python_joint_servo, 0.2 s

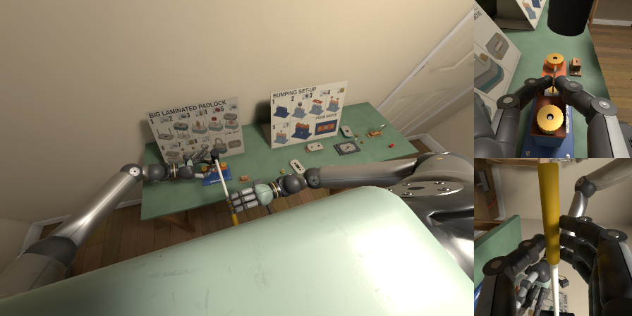R joints 24 67 -81 120 -10 35 20, 265 -46 1036, -5 100 -7, -12 6 99, 12, tips 0 -16 145, 23 14 146, 0 14 146, -23 13 147. L joints 29 36 -53 83 -48 24 108, 482 -5 958, 1 -95 -31, -100 0 -4, 0, tips 0 10 145, 23 -98 133, 0 -7 147, -23 -96 135. Torso joints 889. Base. Head -16 58. Camera 119 -20 1600, 50 -15 -85, -28 -96 0
right.servo_j([0.426, 1.168, -1.419, 2.090, -0.171, 0.611, 0.343])
right.gripper.move(0.012)
right.move_thumb(0.000, -0.016, 0.145)
right.move_index(0.023, 0.014, 0.146)
right.move_middle(0.000, 0.014, 0.146)
right.move_ring(-0.023, 0.013, 0.147)
left.servo_j([0.513, 0.620, -0.920, 1.456, -0.832, 0.417, 1.888])
left.gripper.move(0.000)
left.move_thumb(0.000, 0.010, 0.145)
left.move_index(0.023, -0.098, 0.133)
left.move_middle(0.000, -0.007, 0.147)
left.move_ring(-0.023, -0.096, 0.135)
torso.move(0.889)
base.move(0.000, 0.000, 0.000)
head.move(-0.286, 1.021)

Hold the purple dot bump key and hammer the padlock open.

right.servo_j([0.427, 1.167, -1.418, 2.089, -0.171, 0.611, 0.340])
right.gripper.move(0.001)
right.move_thumb(0.000, 0.006, 0.134)
right.move_index(0.023, 0.004, 0.142)
right.move_middle(0.000, 0.001, 0.140)
right.move_ring(-0.023, 0.003, 0.143)
left.servo_j([0.515, 0.619, -0.920, 1.452, -0.832, 0.419, 1.887])
left.move_thumb(0.000, 0.008, 0.144)
left.move_index(0.023, -0.099, 0.133)
left.move_middle(0.000, -0.003, 0.146)
left.move_ring(-0.023, -0.100, 0.131)
head.move(-0.284, 1.019)
